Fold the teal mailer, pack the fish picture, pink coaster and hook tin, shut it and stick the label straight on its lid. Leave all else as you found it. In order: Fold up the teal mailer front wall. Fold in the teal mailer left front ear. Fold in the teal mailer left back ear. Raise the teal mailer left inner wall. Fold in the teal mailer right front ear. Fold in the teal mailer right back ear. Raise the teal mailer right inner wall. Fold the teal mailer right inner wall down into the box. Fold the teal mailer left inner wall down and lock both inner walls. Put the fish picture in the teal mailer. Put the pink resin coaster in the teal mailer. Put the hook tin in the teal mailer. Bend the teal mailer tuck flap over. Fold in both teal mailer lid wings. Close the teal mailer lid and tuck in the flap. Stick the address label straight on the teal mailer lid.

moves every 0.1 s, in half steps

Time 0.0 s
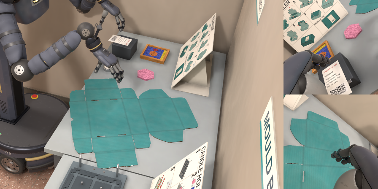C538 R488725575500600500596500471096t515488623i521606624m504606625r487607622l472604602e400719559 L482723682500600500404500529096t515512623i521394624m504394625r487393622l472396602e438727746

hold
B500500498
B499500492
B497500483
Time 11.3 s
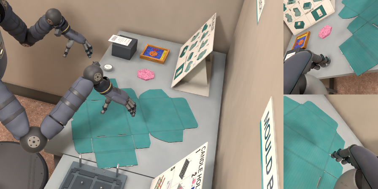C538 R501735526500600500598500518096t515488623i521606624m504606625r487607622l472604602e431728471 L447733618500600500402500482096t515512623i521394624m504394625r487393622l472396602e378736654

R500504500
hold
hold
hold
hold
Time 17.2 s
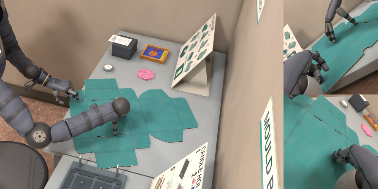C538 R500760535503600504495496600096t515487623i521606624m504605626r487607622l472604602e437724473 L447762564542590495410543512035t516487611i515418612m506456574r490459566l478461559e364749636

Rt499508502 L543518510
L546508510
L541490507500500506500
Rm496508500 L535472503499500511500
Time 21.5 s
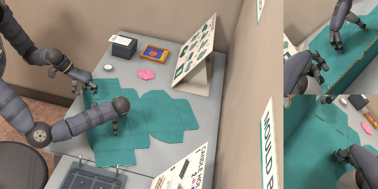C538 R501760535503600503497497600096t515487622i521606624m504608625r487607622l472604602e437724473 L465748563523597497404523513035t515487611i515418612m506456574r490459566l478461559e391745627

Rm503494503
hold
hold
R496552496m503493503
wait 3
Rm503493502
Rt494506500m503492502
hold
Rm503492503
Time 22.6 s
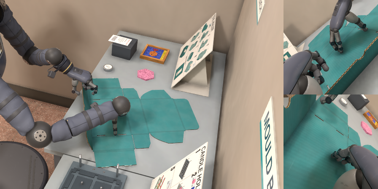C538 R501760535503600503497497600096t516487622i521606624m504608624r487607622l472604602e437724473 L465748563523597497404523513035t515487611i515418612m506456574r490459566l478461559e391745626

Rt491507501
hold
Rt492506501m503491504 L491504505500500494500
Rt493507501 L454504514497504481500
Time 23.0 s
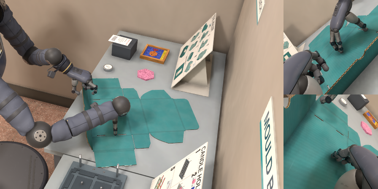C538 R501760536502600503498497600096t515486622i521606624m504607625r487607622l472604602e437724473 L464747563524597497404525513035t515487611i515418612m506456574r490459566l478461559e390745627

Rm503491504 L431510513496506474500
Rm503491503 L436516501496506480500
Rm503490503 L464524484
Rt494506500 L493530471500502503500
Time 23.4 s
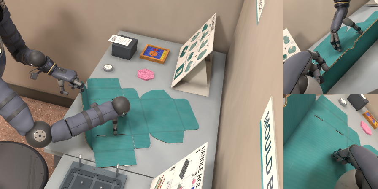C538 R501760535503600503498497600096t515487622i521606624m504608625r487607622l472604602e437724473 L451750563538592493409538515035t515487611i515418612m506456574r490459566l478461559e374748634

L512530465502500509500
Rt495506501m503489503 L518534463503500513500
Rt495507501 L521534463503500516500e529502463
Rt496507501 L522532464502500514500
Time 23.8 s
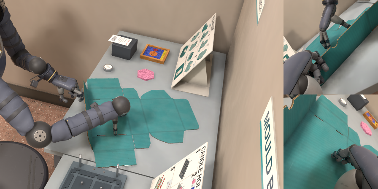C538 R501760535503600503497497600096t516486622i521606624m504607625r487607622l472604602e437724473 L452756556531595495406531516035t515487611i515419612m506456574r490459566l478461559e377750627

L520530466501500513500
Rm503489503 L518530463501500513500
Rt496507501 L517526468502500511500i499500500
Rm503488503 L515520484
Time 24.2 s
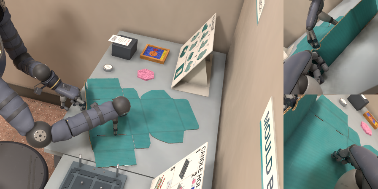C538 R501760535503600503497497600096t516487622i521606624m504608625r487607622l472604602e437724473 L455761549523597496404524516035t515487611i515419612m506456574r490459566l478461559e381750619

L514514498
R493552495m503487503 L517508504
L521506505
L525506504
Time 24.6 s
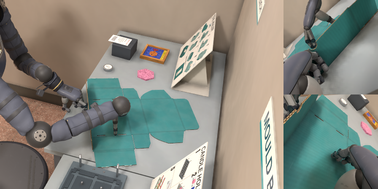C538 R501760535503600503497497600096t516486622i521606624m504608625r487607622l472604602e437724473 L457762549523597496404523516035t515487611i515419612m506456574r490459566l478461559e383749619

L528506504t501501500
Rm503487503 L535506506
Rm503486503 L532506506
L522504504i500498500
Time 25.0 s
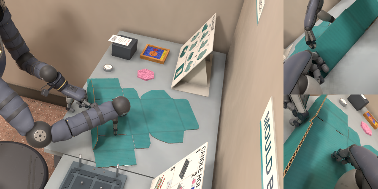C538 R501760535503600503497497600096t516486622i521606624m504608625r487607622l472604602e437724473 L461762549523597496404523517034t516488611i515421612m506456574r490459566l478461559e385749619

L513502502
L507500502i500496500
L504494502i499495500
Rm503485503 L506488500
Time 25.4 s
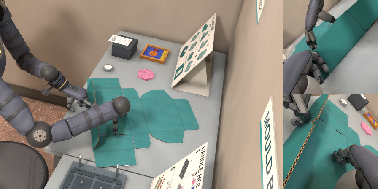C538 R501760535503600503497497600096t516486622i521606624m504607625r487607622l472604602e437724473 L461761550523597496404523517035t516488611i516420612m506456574r490459566l478461559e385749618

L511478503i499496500
L519462510e527490503
L527452519
L534454529
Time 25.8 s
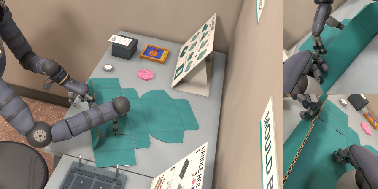C538 R501760535503600503497497600096t516486622i521606624m504607625r487607622l472604602e437724473 L463753551523597496404523517036t516488611i515419612m506456574r490459566l478461559e390747619

L539462535
Rm503484502 L545470538
L547480538
L553490539e525482526
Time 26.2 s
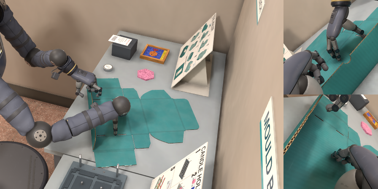C538 R501760536503600503497497600096t516486621i521606624m504607624r487607622l472604602e437724473 L471746559523597496404523516037t516488611i515417612m506456574r490459566l478461559e395744622

L554502537i500502500e532472542
Rm503484504 L554514537t499499500e527472546
L553526533t498499500
L552536526
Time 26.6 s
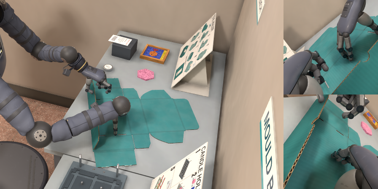C538 R501760536503600503497497600096t516486622i521606624m504607625r487607622l472604602e437724473 L481747567522597496404523516036t517488611i515418612m506456574r490459566l478461559e401739630

L553542517t497499500
L549546513t497498500
Rm503483504 L539542508
Lt496496500
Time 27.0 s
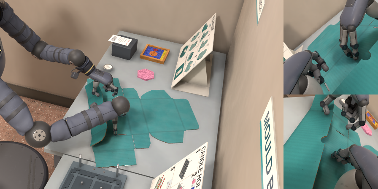C538 R501760535503600503497497600096t514487622i521606624m502608625r487607622l472604602e437724473 L488752569522597496404522517038t518491611i515418612m506456574r490459566l478461559e402738630

L514522504t495495500
Rm504484503 L493502498t495495500
L474486491
L458478483
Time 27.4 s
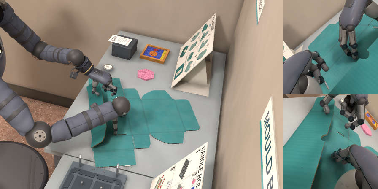C538 R501760535503600504497496600096t515486622i521606624m506605626r487607622l472604602e437724473 L485751568522598496404522516034t514486610i515419612m506456574r490459566l478461559e401739630

L452482476t498498501
Rm501487502 L455492470
R496552496 L459502469t501500501e488510489
Rm500488503 L462508472
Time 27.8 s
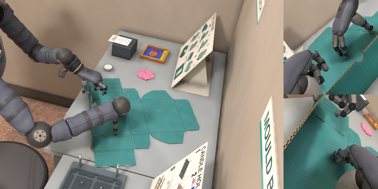C538 R501760535502600504496496600096t515486622i521606624m506603625r487607622l472604602e437724473 L474747563523597496404523516033t512485611i515419612m506456574r490459566l478461559e398741628

R496552496m500490503 L467510490t502501500
Rm499491503 L472506517t502502500
L483502532t502502500e471510518
Rm499492504
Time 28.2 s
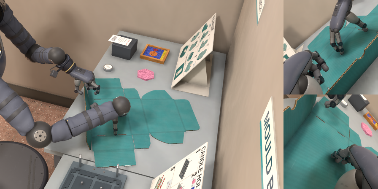C538 R501760536502600504496496600096t515486622i521606624m505603625r487607622l472604602e437724473 L467748565523597496404523516035t514487611i515419612m506456574r490459566l478461559e392743630

R498552494m499493504 L504504504
Rm499494504
Rm499495503
R497554497m499495503
Rm499496503
hold
Rm498497502
